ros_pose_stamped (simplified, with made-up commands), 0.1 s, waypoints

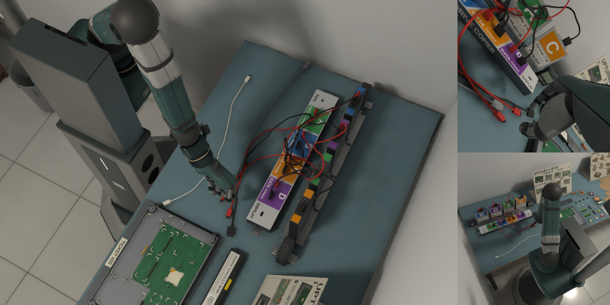R -107 -407 74, -27 0 -96, -5 -100 2, 17, tips 15 25 124, 15 69 125, 7 43 74. Base. Camera -520 -782 1431, 35 28 -89, 49 -87 -7
pose: {position: {x: -0.1072, y: -0.4072, z: 0.0739}, orientation: {x: 0.990, y: -0.028, z: -0.135, w: 0.004}}
gripper: {position: 0.0165}
thumb: {thumb_x: 0.0149, thumb_y: 0.0247, thumb_z: 0.1239}
index: {index_x: 0.0150, index_y: 0.0690, index_z: 0.1250}
middle: {middle_x: 0.0065, middle_y: 0.0433, middle_z: 0.0739}
base: {forward: 0.0000, left: 0.0000, turn_left: 0.000}

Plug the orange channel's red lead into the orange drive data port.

pose: {position: {x: -0.1043, y: -0.4050, z: 0.0640}, orientation: {x: 0.990, y: -0.023, z: -0.139, w: 0.005}}
gripper: {position: 0.0134}
thumb: {thumb_x: 0.0149, thumb_y: 0.0287, thumb_z: 0.1239}
index: {index_x: 0.0150, index_y: 0.0650, index_z: 0.1250}
middle: {middle_x: 0.0064, middle_y: 0.0436, middle_z: 0.0733}
base: {forward: 0.0000, left: 0.0000, turn_left: -0.001}
